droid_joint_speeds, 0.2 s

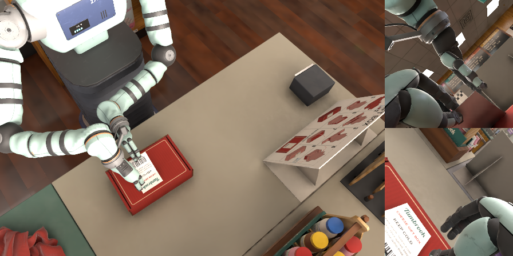R joints 52 45 -39 99 67 -93 71, 572 -179 140, -2 0 -100, 99 12 -2, 26, tips 13 20 105, 18 59 105, 3 58 105. L joints 48 -2 -71 76 -33 -92 121, 511 -133 128, 87 -6 -50, -50 3 -87, 0, tips 13 -34 104, 18 -42 105, 3 -43 105. Torso joints 254. Base. Camera 915 -234 1123, -34 28 -90, 62 78 1

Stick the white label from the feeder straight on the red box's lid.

[0.16, -0.38, -0.19, -0.18, -0.22, -0.23, 0.45, 0.68, 0.000, 0.000, 0.000, 0.000, 0.000, 0.000, 0.000, 0.000, 0.000, 0.05, 0.01, -0.26, -0.12, 0.16, -0.21, 0.32, 1.00, 0.000, 0.000, 0.000, 0.000, 0.000, 0.000, 0.000, 0.000, 0.000, 0.000, 0.000, 0.000, 0.00]
